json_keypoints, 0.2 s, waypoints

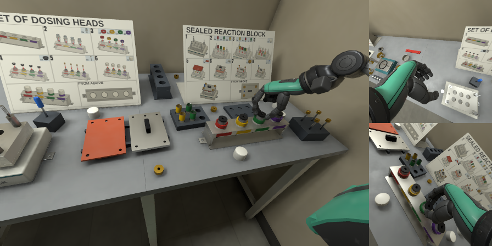R 421 -466 99, 0 0 -100, 95 30 0, 19, tips 15 30 124, 24 64 125, 6 65 124, -10 42 56, -22 42 51. L 615 381 336, -5 -36 -93, -84 -48 23, 44, tips 15 -17 124, 21 -76 125, 4 -76 125, -12 -76 122, -28 -78 110. Base. Head -26 30. Camera 182 -39 391, 64 -38 -67, -43 -90 10
{"right": {"points": [420.5, -466.2, 218.6, 402.4, -472.4, 98.5, 439.7, -460.5, 98.6], "thumb": [14.8, 30.5, 123.7], "index": [23.9, 64.4, 124.8], "middle": [6.1, 64.8, 124.2], "ring": [-10.3, 42.2, 56.2], "little": [-21.9, 41.5, 50.9]}, "left": {"points": [621.4, 423.9, 448.1, 588.5, 365.2, 343.8, 642.2, 396.1, 328.9], "thumb": [15.0, -17.3, 124.4], "index": [21.2, -76.1, 125.2], "middle": [3.7, -76.0, 125.2], "ring": [-12.5, -76.3, 121.6], "little": [-27.6, -78.3, 109.6]}, "base": [0.0, 0.0, 0.000], "head": [-0.452, 0.525]}

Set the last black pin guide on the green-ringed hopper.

{"right": {"points": [420.9, -465.7, 218.5, 400.7, -473.3, 98.5, 441.6, -459.8, 98.5], "thumb": [14.7, 28.1, 123.9], "index": [23.8, 66.1, 124.9], "middle": [6.1, 66.2, 124.3], "ring": [-10.5, 42.4, 56.1], "little": [-21.3, 41.7, 51.4]}, "left": {"points": [621.3, 424.0, 448.3, 588.4, 365.3, 343.9, 642.0, 396.2, 329.1], "thumb": [14.9, -16.5, 124.6], "ring": [-12.4, -76.5, 121.6], "little": [-27.6, -78.5, 109.6]}, "base": [0.0, 0.0, 0.001]}
